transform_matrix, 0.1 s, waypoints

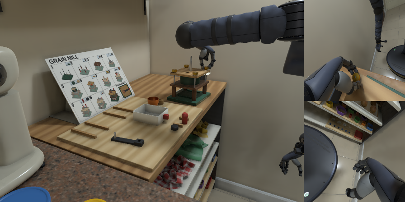R 96 -290 488, -37 0 -93, 93 0 -37, 60, tips 15 9 125, 21 84 126, 4 85 125, -12 85 122, -28 87 109. L 530 -13 1069, 0 2 -100, 36 93 1, 24, tips 17 -27 124, 24 -65 125, 6 -67 125, -10 -42 57, -22 -41 52. Camera -156 956 1308, 71 -61 -35, -65 -76 -1
right matrix: 0.002 0.928 -0.372 0.096 1.000 -0.001 0.002 -0.290 0.002 -0.372 -0.928 0.488; gripper: 0.060; thumb: 0.015 0.009 0.125; index: 0.021 0.084 0.126; middle: 0.004 0.085 0.125; ring: -0.012 0.085 0.122; little: -0.028 0.087 0.109
left matrix: -0.931 0.364 0.000 0.530 0.364 0.931 0.015 -0.013 0.005 0.014 -1.000 1.069; gripper: 0.024; thumb: 0.017 -0.027 0.124; index: 0.024 -0.065 0.125; middle: 0.006 -0.067 0.125; ring: -0.010 -0.042 0.057; little: -0.022 -0.041 0.052

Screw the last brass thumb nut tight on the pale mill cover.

right matrix: -0.006 0.928 -0.371 0.096 1.000 0.006 0.000 -0.291 0.002 -0.371 -0.928 0.487; middle: 0.004 0.084 0.125; little: -0.027 0.087 0.109
left matrix: -0.978 -0.210 -0.003 0.529 -0.210 0.978 0.003 -0.014 0.003 0.003 -1.000 1.070; gripper: 0.020; thumb: 0.017 -0.029 0.124; index: 0.023 -0.065 0.124; ring: -0.010 -0.042 0.056; little: -0.021 -0.041 0.052
